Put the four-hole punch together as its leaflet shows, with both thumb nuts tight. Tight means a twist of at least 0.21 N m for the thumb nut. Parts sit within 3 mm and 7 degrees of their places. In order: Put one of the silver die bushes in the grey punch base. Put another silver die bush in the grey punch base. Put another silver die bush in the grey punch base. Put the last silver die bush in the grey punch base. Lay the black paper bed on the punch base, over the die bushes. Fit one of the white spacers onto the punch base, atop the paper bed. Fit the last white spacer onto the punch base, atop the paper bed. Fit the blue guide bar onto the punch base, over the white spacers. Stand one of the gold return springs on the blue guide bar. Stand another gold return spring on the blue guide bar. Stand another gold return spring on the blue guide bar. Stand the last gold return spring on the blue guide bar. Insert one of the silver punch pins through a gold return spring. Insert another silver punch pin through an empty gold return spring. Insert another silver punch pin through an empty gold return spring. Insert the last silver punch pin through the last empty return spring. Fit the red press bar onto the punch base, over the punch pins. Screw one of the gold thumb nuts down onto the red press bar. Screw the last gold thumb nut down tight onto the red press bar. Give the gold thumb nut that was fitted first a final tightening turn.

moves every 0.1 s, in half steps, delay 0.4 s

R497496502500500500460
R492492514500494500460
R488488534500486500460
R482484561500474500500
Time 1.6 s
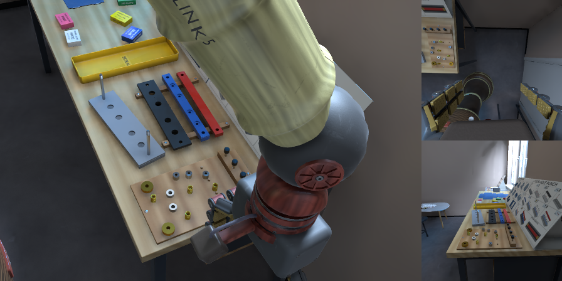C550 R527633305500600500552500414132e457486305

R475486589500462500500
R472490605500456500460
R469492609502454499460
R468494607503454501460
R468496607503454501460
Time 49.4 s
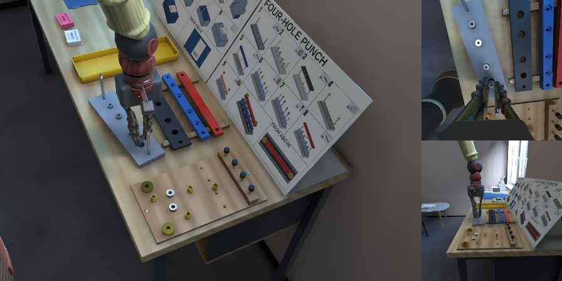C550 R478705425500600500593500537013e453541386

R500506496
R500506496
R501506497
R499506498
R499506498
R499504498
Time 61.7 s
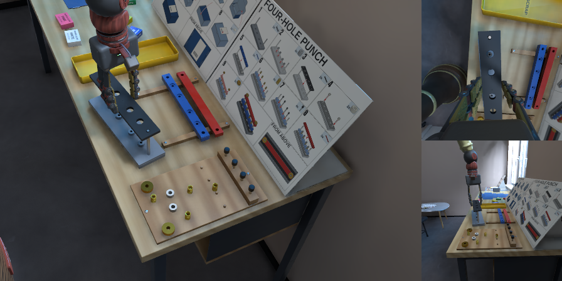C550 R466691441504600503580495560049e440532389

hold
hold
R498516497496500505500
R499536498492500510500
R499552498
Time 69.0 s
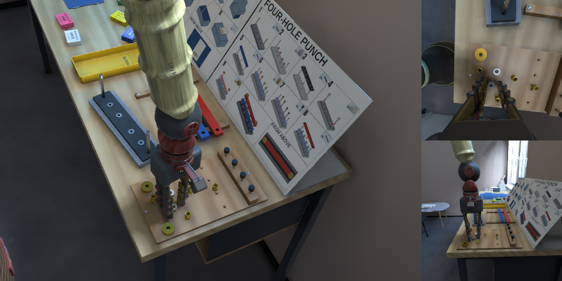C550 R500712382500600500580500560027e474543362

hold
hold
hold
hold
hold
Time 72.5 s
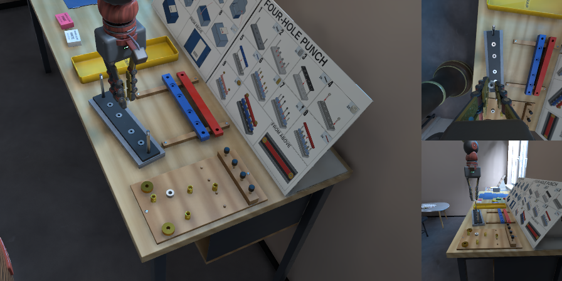C550 R466680436500600499580501560015e440523384

R449504577
R459506566
R473512540
R487518517
R497512502
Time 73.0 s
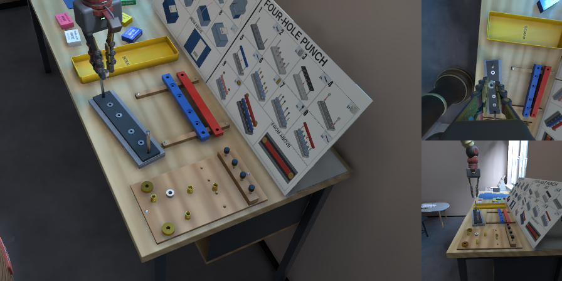C550 R451681459500600499580501560015e430531395

hold
hold
hold
R499496498
hold
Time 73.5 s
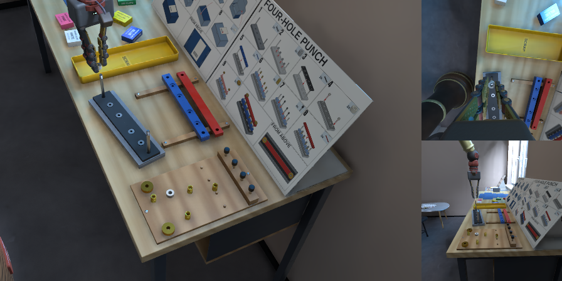C550 R448685465500600500580500560015e428536398

hold
hold
R500498496
R503500493
R504502491
R504502491
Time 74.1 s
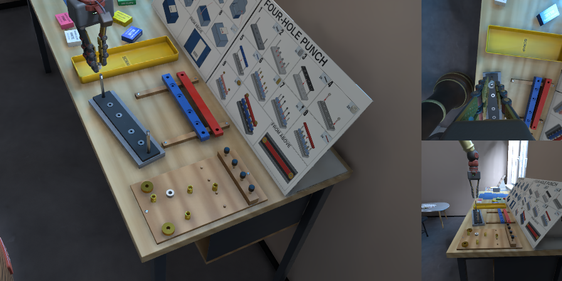C550 R448685466500600500580500560015e428536398

R504502491
R505502492
R503504493
R501506494
R500504496
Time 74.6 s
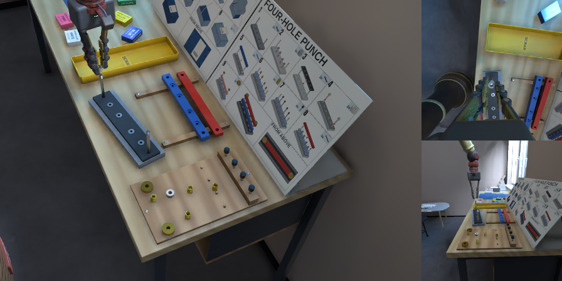C550 R449686464500600500580501560015e429536398

R500502496
hold
R500498496
R498498497
R498500497
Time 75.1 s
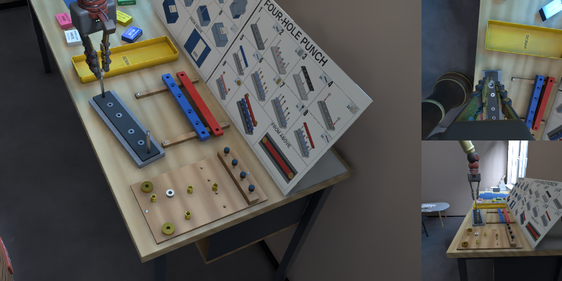C550 R449688464500600500580500560015e429538398

R498500497502500499500
R498500497504498495500
R497500495506498494500
R497500495506500494500
R497502495504502495500
R500504496501500497500
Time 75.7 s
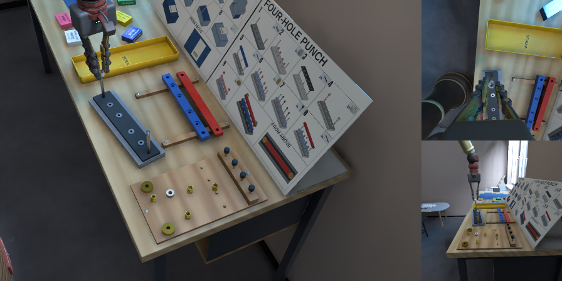C550 R449689463500600500580500560015e429538398

R500506496
R500506496
R500506496
R499504494
R499502494
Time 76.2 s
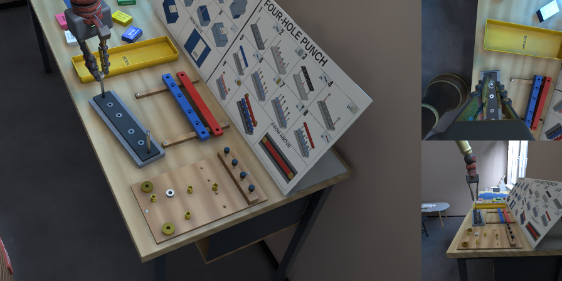C550 R449691463505600504580494560015e427538398

hold
hold
hold
R500518496496500505500
R501540497492500510500
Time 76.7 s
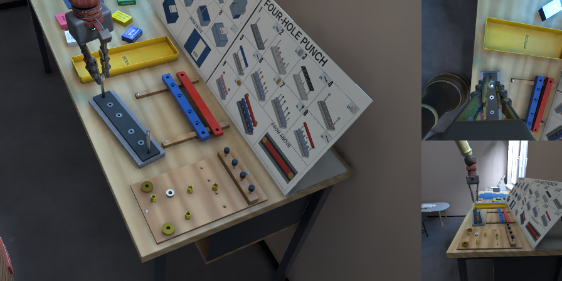C550 R449692463505600504580494560015e428539399

R501558497
R501560497
R500544496
R500526496
R500510496
hold
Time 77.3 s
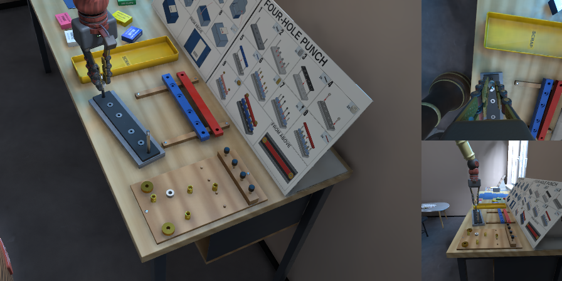C550 R449702463500600499580500560015e430550402

hold
hold
R498498497498500501515
R498498497498500501512
R500496496
hold
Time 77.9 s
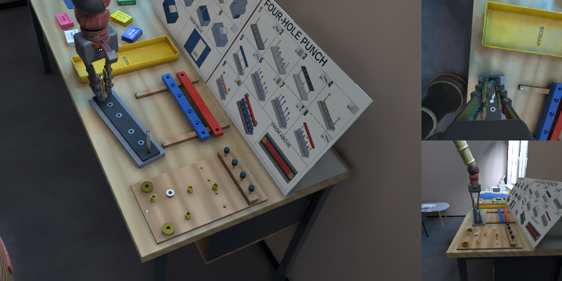C550 R449708463500600501580499560015e430553403

hold
hold
hold
hold
R499484498
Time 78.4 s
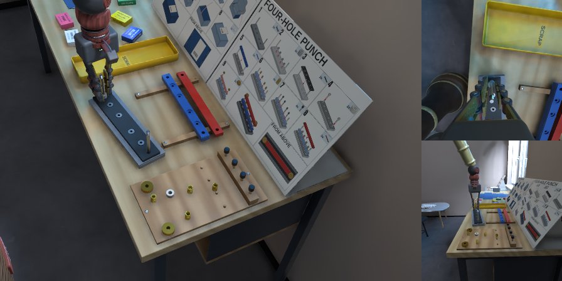C550 R449708463500600500580500560023e431553403

R499464498
R499436498
R499414498
R503410493
R508426486
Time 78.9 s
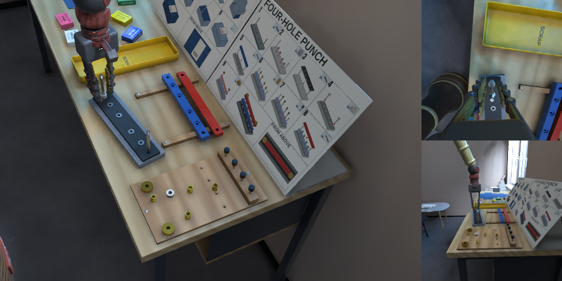C550 R449705463500600500580500560027e430551402

R521448466
R540464439
R553476419
R559484409
R559488406
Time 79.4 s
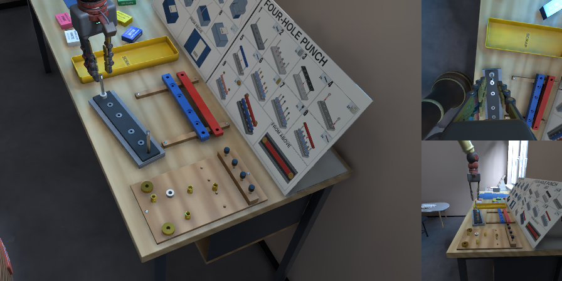C550 R451686460500600500580500560027e430535396

R557490407
R557494407
R557496407
R560500408
R560502408
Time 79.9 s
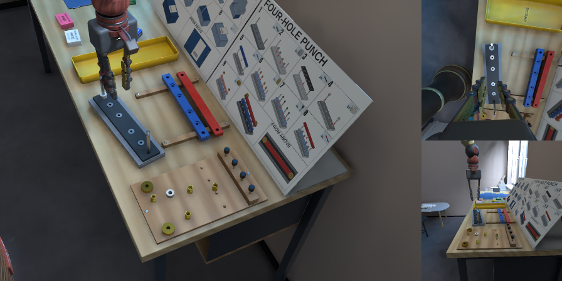C550 R467682437499600500580500560027e441525385

R557508407
R559514409
R555526411
R553540415
R547556428
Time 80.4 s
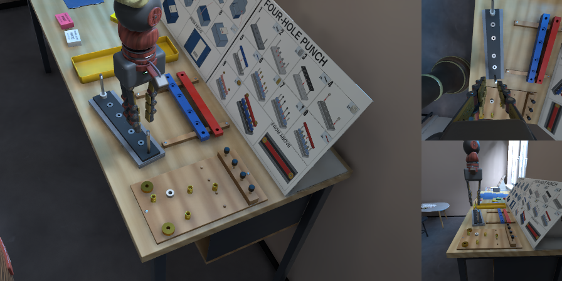C550 R483683413499600500580500560027e452522373

R536572444
R523574465
R510560482
R501536494
R496514498
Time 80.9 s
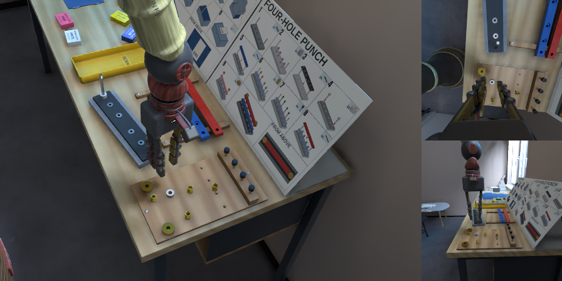C550 R496697393499600500580501560027e466530365

hold
hold
hold
R501498497
hold
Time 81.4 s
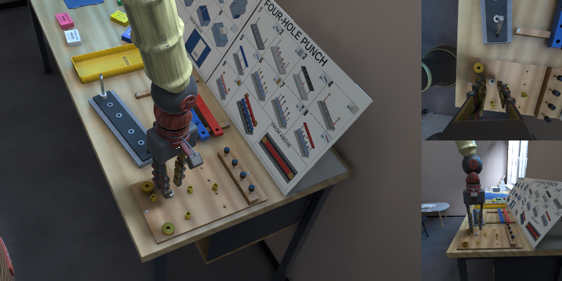C550 R497706391500600500580501560027e469538366

hold
hold
R499510498
R500524500
R502530499
R502522499
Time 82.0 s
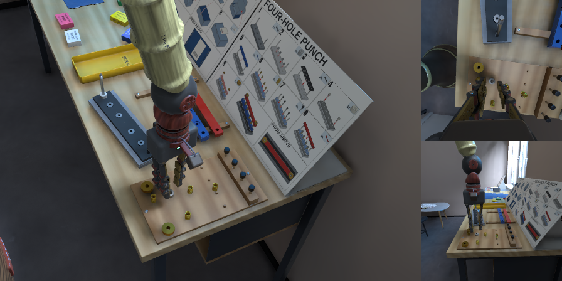C550 R497706391500600500580500560027e469538366

R498510497
hold
hold
R499496498502500499481
R501498497
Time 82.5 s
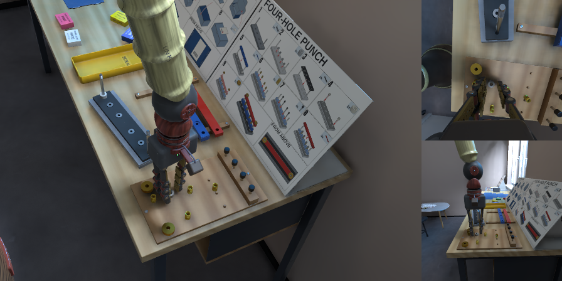C550 R497712391499600499580501560027e471544368

R501498497
hold
hold
hold
hold
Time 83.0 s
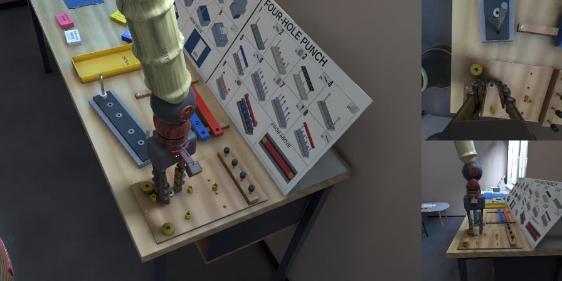C550 R497712391500600500580500560025e471544367

hold
hold
hold
R499476498
R499454498
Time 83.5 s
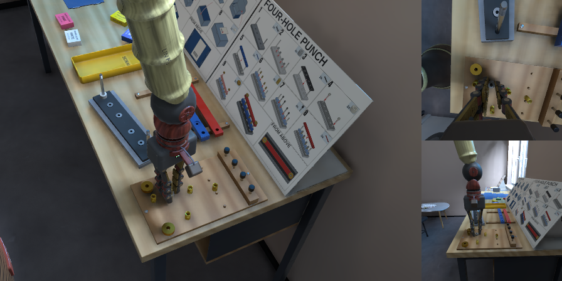C550 R497712391500600500580500560015e471544367

R498426501
R493410504
R488400515
R483404525
R476418544
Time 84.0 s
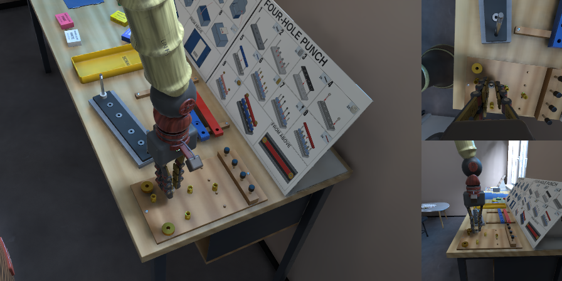C550 R497704392501600501580499560015e469536366

R467436561
R457464574
R452486582
R455502578
R462508564
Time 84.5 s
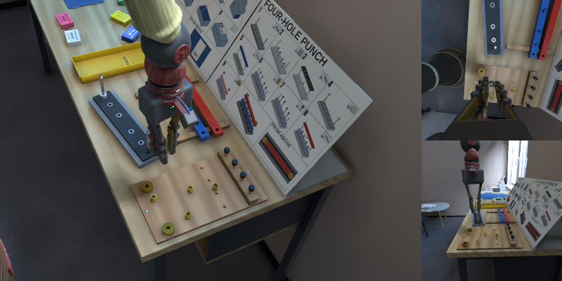C550 R492682401501600500580499560015e458519365

R477516538
R489520516
R497514502
hold
hold
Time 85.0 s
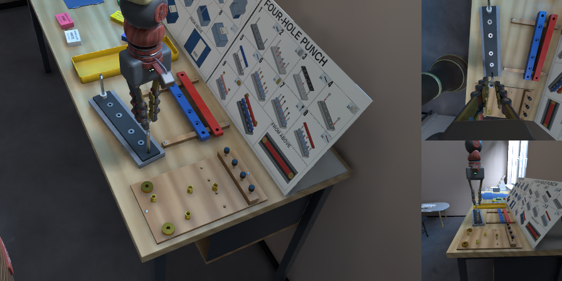C550 R482683420500600499580500560015e450523376

hold
hold
hold
hold
R500498496
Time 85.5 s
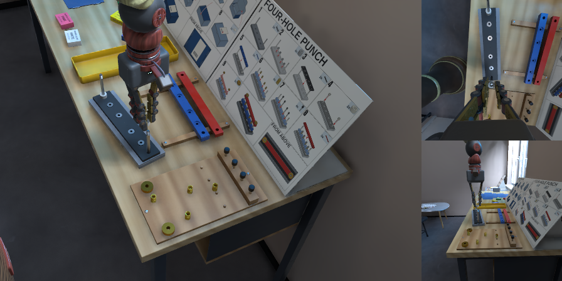C550 R481685420500600500580500560015e451524377

R501500494
R504502491
R504504491
R504504491
R503504493
R503504493
R500506493
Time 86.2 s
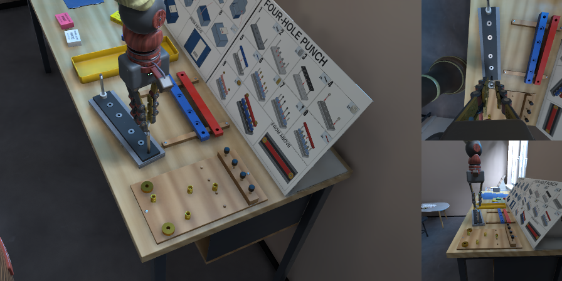C550 R482686419500600500580500560015e452525376

R500504496
R500502496
hold
hold
R499498498
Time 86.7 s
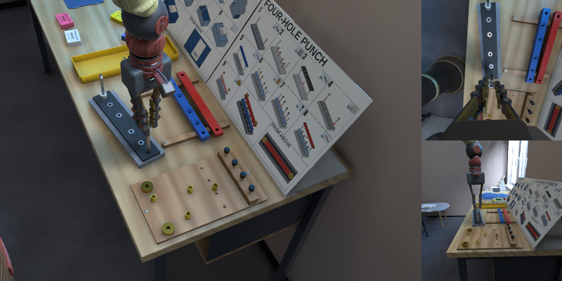C550 R483688418500600500580500560015e453527377

R499500498
hold
R498500497502500496500
R497502495504500495500
R497502495506500494500
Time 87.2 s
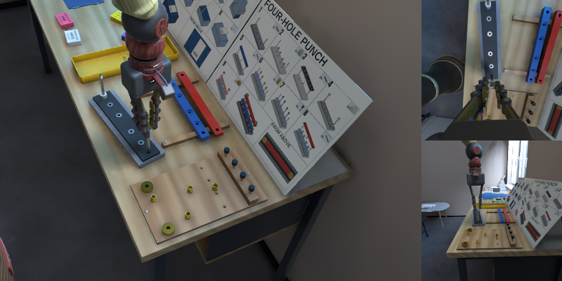C550 R483689418500600500580500560015e453527377

R497504495504500495500
R498504497
R498506497
R498506497
R497506495
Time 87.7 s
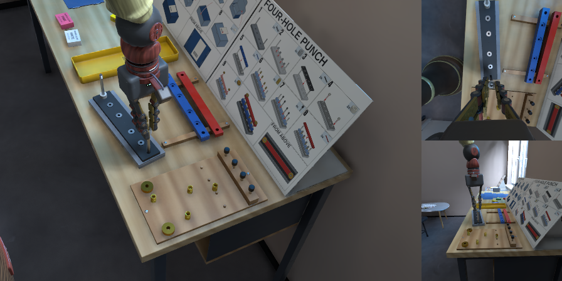C550 R483690418504600504580494560015e452527376

R497504495
R497504495
hold
hold
hold
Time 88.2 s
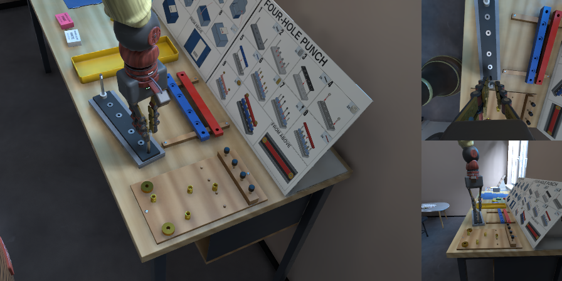C550 R483692418505600504580494560015e452529377

R500518496496500505500
R501540497492500510500
R501556497
R500560496
R498546497
